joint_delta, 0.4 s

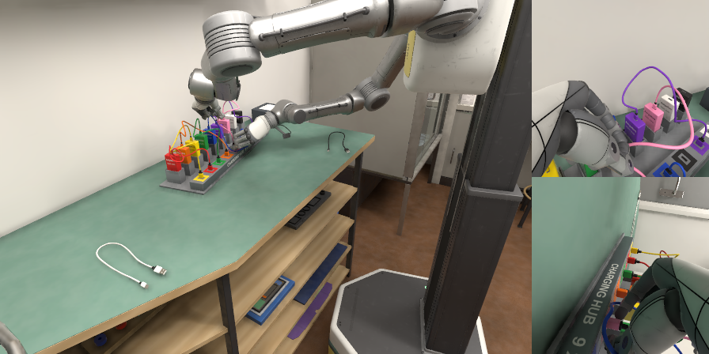R joints 19 25 -42 93 34 -19 -72, 685 -70 873, 87 10 -48, -7 99 8, 11, tips 15 31 134, 17 70 135, 7 47 80, -11 44 72. L joints 75 36 -95 84 66 -14 70, 721 -39 989, -21 -53 -82, -93 37 0, 0, tips 19 -47 124, 20 -57 125, 7 -48 68, -11 -46 60. Torso joints 848. Base. Camera 151 986 1373, 32 -82 -48, -94 -34 -4

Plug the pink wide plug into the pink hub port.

R500500500500500501500499t500500500i499500500m500500500r500500500 L508499497499512500496519t495525499i497477499m500502510r500502508 B500500500
